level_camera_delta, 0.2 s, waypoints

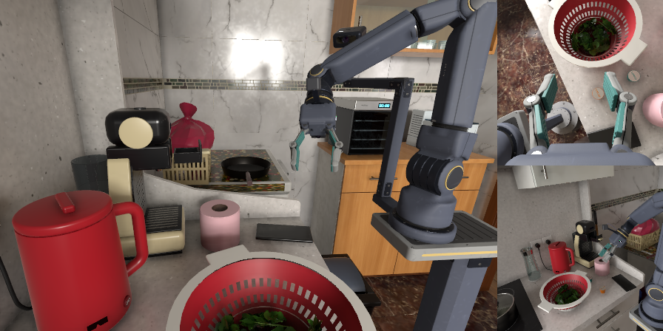R 130 153 484, -17 70 -70, -94 9 32, 62. Camera 412, 1 31 95, 100 -2 0

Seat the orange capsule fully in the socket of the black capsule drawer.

R493550506497500504500
